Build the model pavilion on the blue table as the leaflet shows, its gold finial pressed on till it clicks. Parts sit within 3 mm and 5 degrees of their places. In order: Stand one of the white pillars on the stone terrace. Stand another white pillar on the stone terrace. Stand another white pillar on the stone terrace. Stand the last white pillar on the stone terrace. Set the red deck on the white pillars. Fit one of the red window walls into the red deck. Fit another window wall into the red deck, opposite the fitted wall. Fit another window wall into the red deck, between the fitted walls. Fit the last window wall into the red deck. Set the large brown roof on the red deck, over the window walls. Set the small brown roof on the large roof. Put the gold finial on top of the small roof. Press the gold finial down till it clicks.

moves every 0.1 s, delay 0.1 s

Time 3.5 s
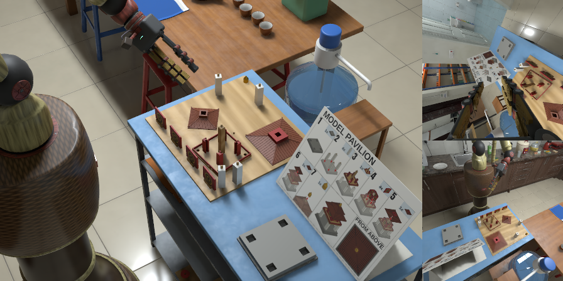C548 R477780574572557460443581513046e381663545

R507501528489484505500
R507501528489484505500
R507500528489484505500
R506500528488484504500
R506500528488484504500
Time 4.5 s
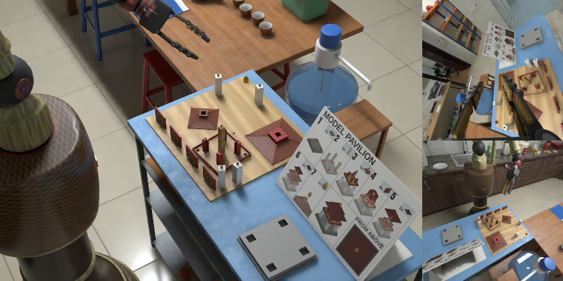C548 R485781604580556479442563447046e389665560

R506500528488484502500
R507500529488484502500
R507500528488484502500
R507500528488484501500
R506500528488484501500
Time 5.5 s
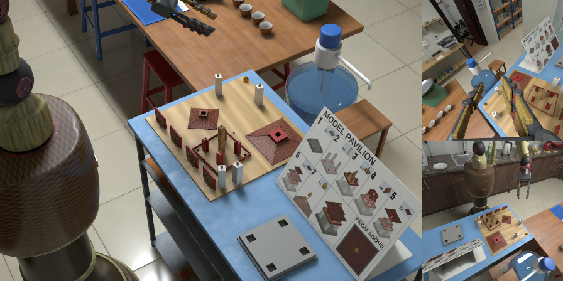C548 R492783635584555500483525405046e396668573

R507500528488485499500
R505500525488485499500
R505499523490486499500
R504498519492489499500
R503499514494492499500
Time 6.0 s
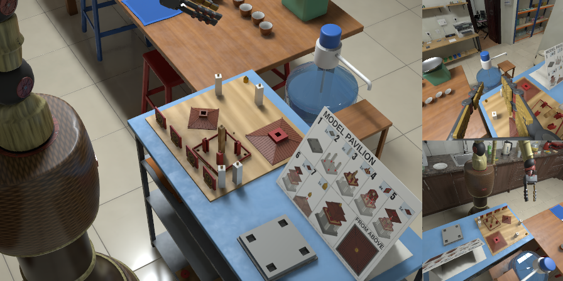C548 R495785649583554509508505400046e399670579

R502498509496495499500
hold
hold
hold
hold
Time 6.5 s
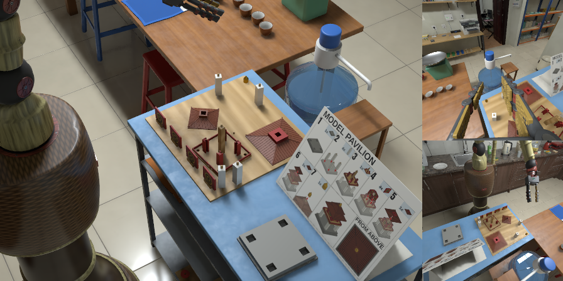C548 R496785653583554511514500401046e400671581

hold
R499498498
R499497497
hold
R499497497
hold
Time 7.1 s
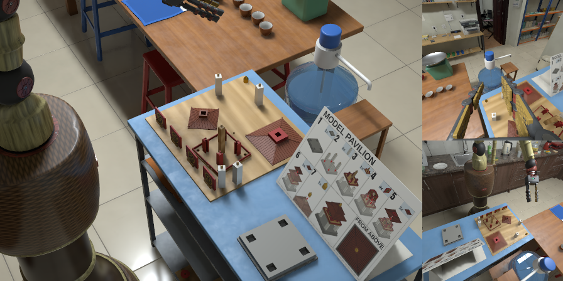C548 R496784652583554511514500401046e400671581

hold
R500499499
R500502499e502508502
R499507498e501512502
R499514497e502518502
R499517498e502523502
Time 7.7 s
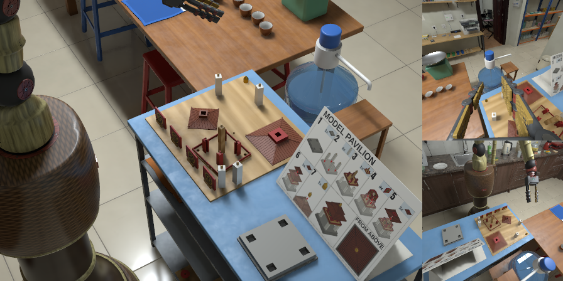C548 R496786652583554511514500401046e400673581

R500523498e502528503
R499527499e503530504
R499529499e504530505
R499527498e503529505
R500523498e502527503
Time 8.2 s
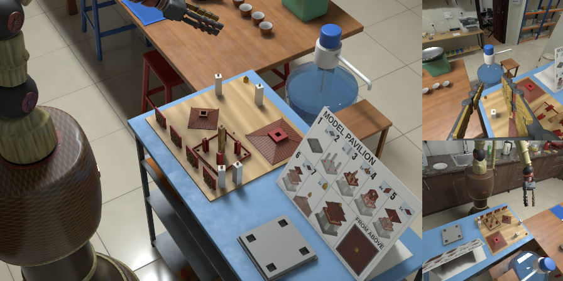C548 R496799652583554511514500401046e400686581

R500521498e502526502
R499521498e502526503
R499521499e502525503
R499521499e502525503
R500522499e502526503
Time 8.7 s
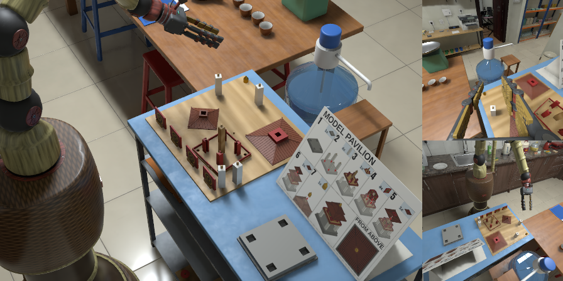C548 R496812652583554511514500401046e400698581

R500521498e502526503
R500520498e502525502
R499520498e502524503
R499520499e502524503
R499520499e502524503
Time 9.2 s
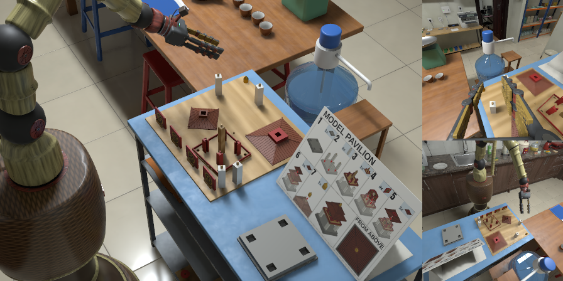C548 R496823652583554511514500401046e400710581

R500520499e502524503
R500519498e502523503
R500518498e502522503
R499515498e501520502
R499511499e500518501
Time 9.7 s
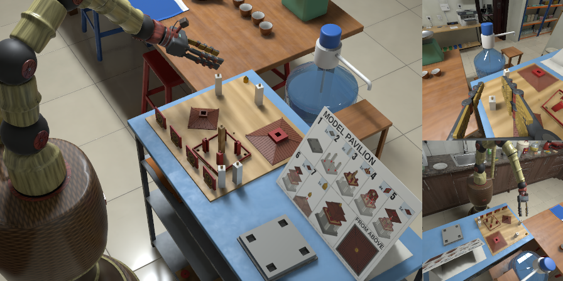C548 R496834652583554511514500401046e400721581

R499505499e501512501
hold
hold
hold
hold
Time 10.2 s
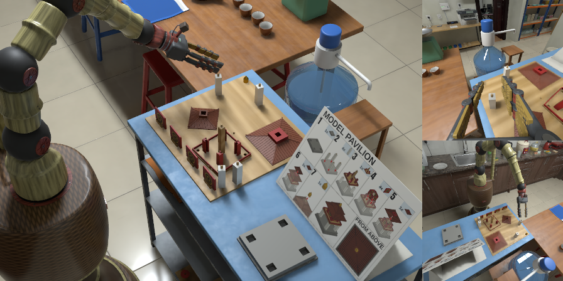C548 R496837652583554512514500401046e399725580

hold
R492503499500499500500
R485507499
R482511498501499501500
R486513499501499501500
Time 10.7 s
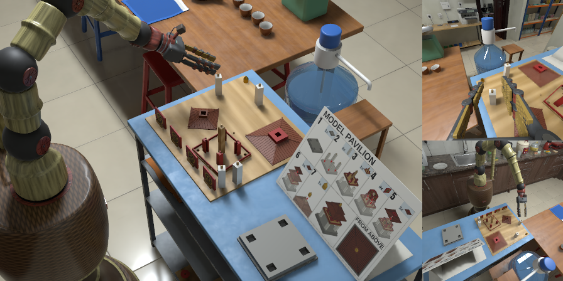C548 R492840652583554512515500401046e399725581

R495518499
R505521500500499500500
R513524501
R515525501
R513522501
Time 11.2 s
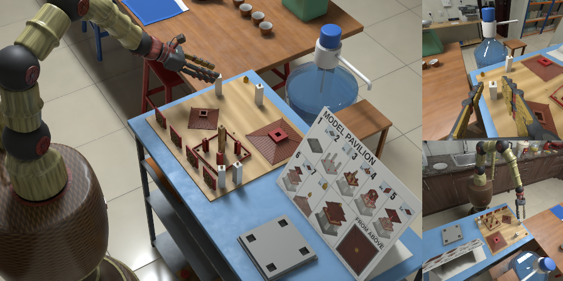C548 R493851653583555513516500401046e401731584

R509518500
R506512499
R504508499500500500467
R503503499
R501501499
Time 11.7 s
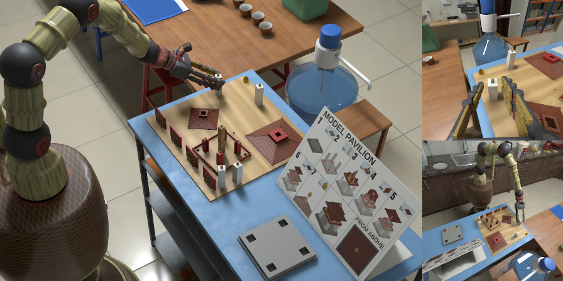C548 R497859653583555513516500401046e405738588

hold
hold
hold
hold
hold
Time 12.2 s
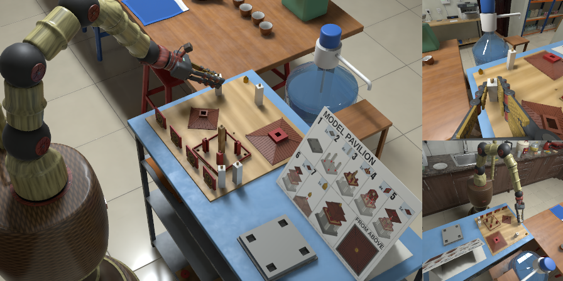C548 R498859653583555513516500401022e406738589

R500489499
R500480498
R504473492501501500500
R508475482500503500490
R517478469500505500500
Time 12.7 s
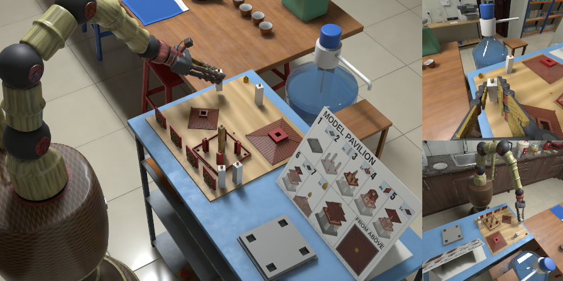C548 R499852652583555513515501401021e405734586

R523481458500507500500
R527483451500509500500
R527486448500510499500
R526489447500510499500
R525491447500510499500
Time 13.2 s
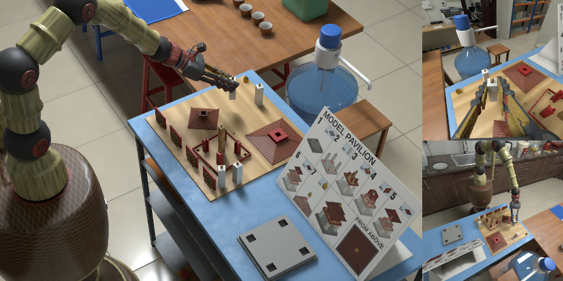C548 R511844630584555502502501400021e407728576

R524491446500511500500
R523493445499512500500
R522494444500512500500
R521494444500512500500
R519494444500512500500
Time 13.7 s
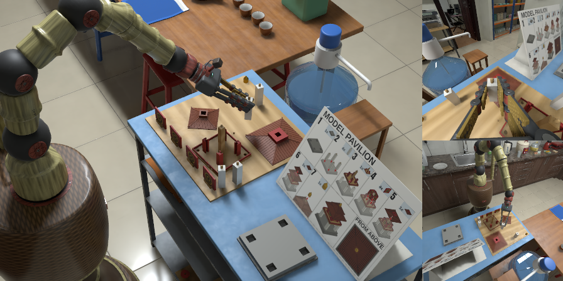C548 R524841603582555486483501401021e412725567

R518495444499513499500
R516496443499513499500
R515497442500513500500
R513497441500513500500
R512498441500513500500
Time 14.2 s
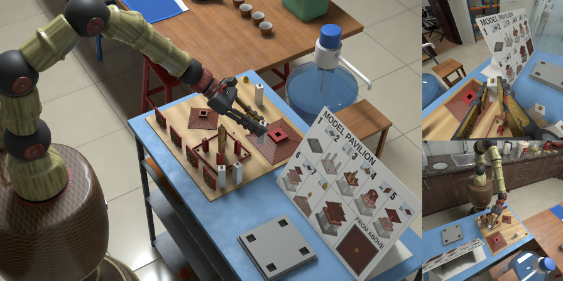C548 R533840574577555469462501407021e417724560

R510498441500513499500
R509498441500513499500
R507499441499513500500
R505500441499513500500
R504500441500512500500
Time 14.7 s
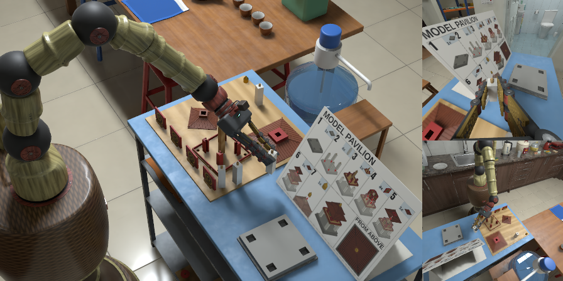C548 R538840544569555452443500418021e423725552

R502500440500512500500
R501500440500512500500
R499502441499512500500
R498503442499511499500
R497503442500511499500
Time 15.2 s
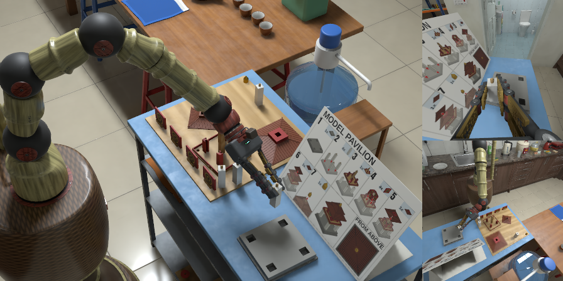C548 R540841514557555439427500432021e428726543

R496504442500510500500
R494505443500509500500
R493507445499509500500
R493509448499508499500
R495511457499506500500
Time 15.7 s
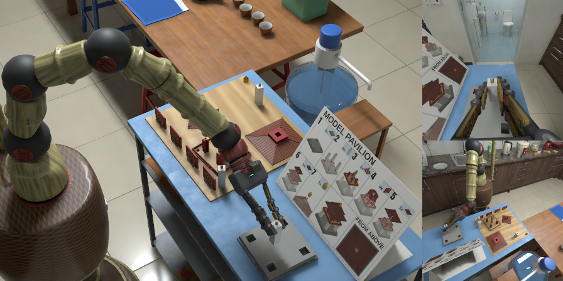C548 R538845485546555431417501445021e433729532

R495512468500504500500
R496513483500503500500
R497512493
R499508500
R499502501
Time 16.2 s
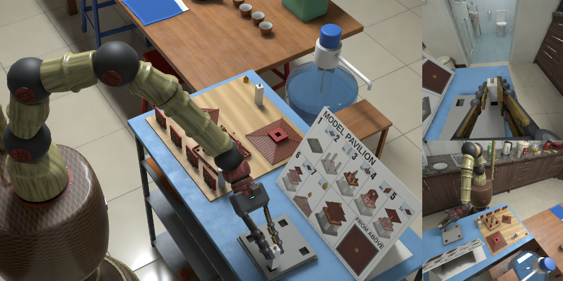C548 R537852473542555428413501450021e438734526

hold
hold
hold
hold
R499498502
R498498503
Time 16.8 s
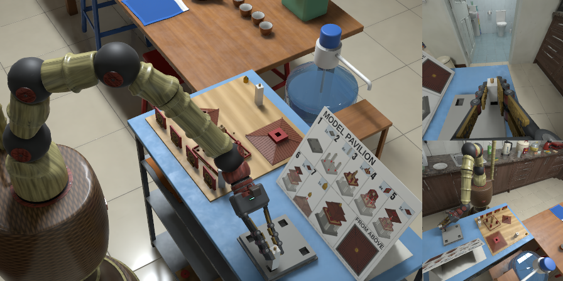C548 R537853473542555428414501450021e438735526

hold
hold
hold
R498500501
R497501501
R497502502
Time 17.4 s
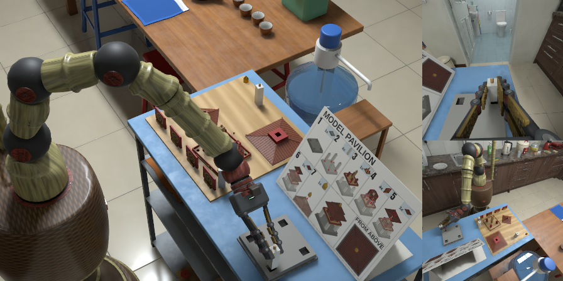C548 R537853474542555428414501450021e438735526

R497503501
R498504501
R498504500
R499503500
R499504500
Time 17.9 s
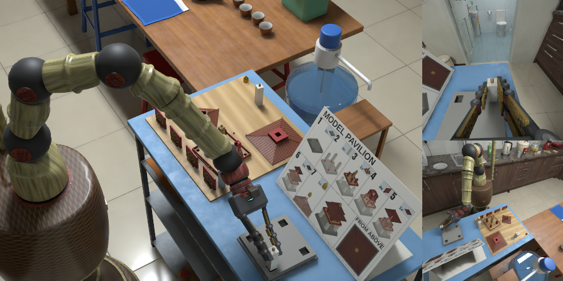C548 R536855474542555428414501450021e439736526

R499506501
R499507501
R499505501
R499503501500500499500
hold
